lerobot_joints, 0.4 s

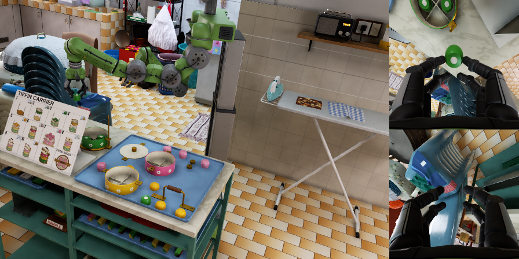R joints 9 14 -19 140 132 130 5, 513 -265 956, 52 -9 -85, -39 86 -33, 35, tips 18 -26 147, 18 25 146, -18 25 146, -18 -26 146. L joints 5 47 36 33 127 148 -40, 677 222 1055, 5 -11 -99, 93 38 0, 30, tips 19 22 147, 18 -23 147, -18 -15 144, -18 14 144. Torso joints 726. Base. Camera 168 1874 1761, -6 -89 -46, -99 1 11
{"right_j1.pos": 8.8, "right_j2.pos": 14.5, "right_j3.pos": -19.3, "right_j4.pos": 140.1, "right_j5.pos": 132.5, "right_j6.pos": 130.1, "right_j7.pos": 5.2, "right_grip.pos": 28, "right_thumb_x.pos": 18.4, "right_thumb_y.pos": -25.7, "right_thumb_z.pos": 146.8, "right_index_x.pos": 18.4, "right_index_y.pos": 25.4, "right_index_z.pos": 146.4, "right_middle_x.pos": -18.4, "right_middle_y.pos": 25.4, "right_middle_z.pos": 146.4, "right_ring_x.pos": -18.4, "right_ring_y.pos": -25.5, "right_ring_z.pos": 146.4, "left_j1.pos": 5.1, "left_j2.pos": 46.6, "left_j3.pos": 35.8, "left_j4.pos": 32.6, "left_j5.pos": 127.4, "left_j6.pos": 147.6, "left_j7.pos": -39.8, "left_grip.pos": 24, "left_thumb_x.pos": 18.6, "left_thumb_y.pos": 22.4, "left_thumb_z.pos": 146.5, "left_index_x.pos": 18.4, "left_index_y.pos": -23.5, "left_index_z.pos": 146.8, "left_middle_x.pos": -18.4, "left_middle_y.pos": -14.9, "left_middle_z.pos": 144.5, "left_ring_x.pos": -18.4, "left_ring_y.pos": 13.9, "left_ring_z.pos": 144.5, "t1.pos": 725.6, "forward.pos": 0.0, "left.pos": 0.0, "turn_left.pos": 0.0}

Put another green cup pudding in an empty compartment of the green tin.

{"right_j1.pos": 8.8, "right_j2.pos": 15.3, "right_j3.pos": -19.4, "right_j4.pos": 138.6, "right_j5.pos": 132.9, "right_j6.pos": 129.3, "right_j7.pos": 5.7, "right_grip.pos": 28, "right_thumb_x.pos": 18.4, "right_thumb_y.pos": -25.9, "right_thumb_z.pos": 146.8, "right_index_x.pos": 18.4, "right_index_y.pos": 25.8, "right_index_z.pos": 146.4, "right_middle_x.pos": -18.4, "right_middle_y.pos": 25.8, "right_middle_z.pos": 146.4, "right_ring_x.pos": -18.4, "right_ring_y.pos": -25.9, "right_ring_z.pos": 146.5, "left_j1.pos": 4.9, "left_j2.pos": 48.7, "left_j3.pos": 32.9, "left_j4.pos": 32.3, "left_j5.pos": 128.7, "left_j6.pos": 145.9, "left_j7.pos": -38.4, "left_grip.pos": 12, "left_thumb_x.pos": 18.6, "left_thumb_y.pos": 16.2, "left_thumb_z.pos": 144.7, "left_index_x.pos": 18.4, "left_index_y.pos": -14.6, "left_index_z.pos": 144.6, "left_middle_x.pos": -18.4, "left_middle_y.pos": -14.8, "left_middle_z.pos": 144.5, "left_ring_x.pos": -18.4, "left_ring_y.pos": 13.8, "left_ring_z.pos": 144.5, "t1.pos": 725.6, "forward.pos": -79.1, "left.pos": 34.2, "turn_left.pos": -0.1}
